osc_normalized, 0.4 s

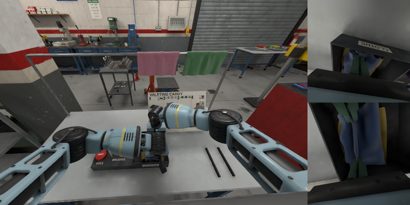R 485 -41 852, -9 -1 -100, -1 100 -1, 4. L 372 -33 857, 22 0 -98, -1 100 0, 4. Base. Camera 99 -5 1454, 79 -4 -62, -5 -100 0

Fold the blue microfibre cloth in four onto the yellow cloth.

[0.001, -0.037, -0.075, 0.000, 0.000, 0.000, 0.93, 0.001, -0.030, -0.076, 0.000, 0.000, 0.000, 0.93, 0.000, 0.000, 0.000]
